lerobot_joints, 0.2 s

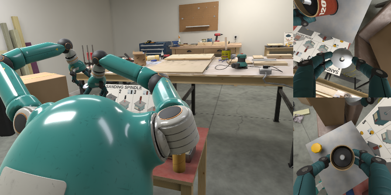R joints 131 7 -54 69 76 -87 115, 460 281 963, 21 40 -89, 90 -44 1, 45, tips 0 -31 145, 12 31 147, -12 31 146. L joints 13 124 33 92 -62 74 127, 548 385 1014, 40 -11 -91, -20 96 -20, 46, tips 0 32 145, 12 -31 146, -12 -31 146. Torso joints 322. Base. Camera -422 -381 1279, 88 38 -29, 38 -92 -6
{"right_j1.pos": 131.2, "right_j2.pos": 7.0, "right_j3.pos": -54.0, "right_j4.pos": 69.3, "right_j5.pos": 75.8, "right_j6.pos": -87.0, "right_j7.pos": 115.3, "right_grip.pos": 36, "right_thumb_x.pos": 0.0, "right_thumb_y.pos": -31.4, "right_thumb_z.pos": 145.2, "right_index_x.pos": 11.5, "right_index_y.pos": 30.8, "right_index_z.pos": 146.8, "right_middle_x.pos": -11.5, "right_middle_y.pos": 30.7, "right_middle_z.pos": 146.4, "left_j1.pos": 12.9, "left_j2.pos": 123.9, "left_j3.pos": 32.6, "left_j4.pos": 92.2, "left_j5.pos": -62.4, "left_j6.pos": 73.8, "left_j7.pos": 126.9, "left_grip.pos": 37, "left_thumb_x.pos": 0.0, "left_thumb_y.pos": 32.4, "left_thumb_z.pos": 145.5, "left_index_x.pos": 11.5, "left_index_y.pos": -31.0, "left_index_z.pos": 146.4, "left_middle_x.pos": -11.5, "left_middle_y.pos": -30.8, "left_middle_z.pos": 146.5, "t1.pos": 322.0, "forward.pos": 0.0, "left.pos": 0.0, "turn_left.pos": 0.0}

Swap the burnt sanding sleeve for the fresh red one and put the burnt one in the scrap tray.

{"right_j1.pos": 129.6, "right_j2.pos": 7.2, "right_j3.pos": -55.4, "right_j4.pos": 70.5, "right_j5.pos": 75.3, "right_j6.pos": -85.6, "right_j7.pos": 115.8, "right_grip.pos": 24, "right_thumb_x.pos": 0.0, "right_thumb_y.pos": -22.9, "right_thumb_z.pos": 143.5, "right_index_x.pos": 11.5, "right_index_y.pos": 23.6, "right_index_z.pos": 145.6, "right_middle_x.pos": -11.5, "right_middle_y.pos": 24.6, "right_middle_z.pos": 145.4, "left_j1.pos": 12.4, "left_j2.pos": 123.9, "left_j3.pos": 32.4, "left_j4.pos": 92.5, "left_j5.pos": -62.5, "left_j6.pos": 73.3, "left_j7.pos": 126.9, "left_grip.pos": 25, "left_thumb_x.pos": 0.0, "left_thumb_y.pos": 18.0, "left_thumb_z.pos": 142.4, "left_index_x.pos": 11.5, "left_index_y.pos": -19.6, "left_index_z.pos": 143.7, "left_middle_x.pos": -11.5, "left_middle_y.pos": -19.4, "left_middle_z.pos": 143.8, "t1.pos": 325.3, "forward.pos": 0.0, "left.pos": -0.1, "turn_left.pos": 0.0}
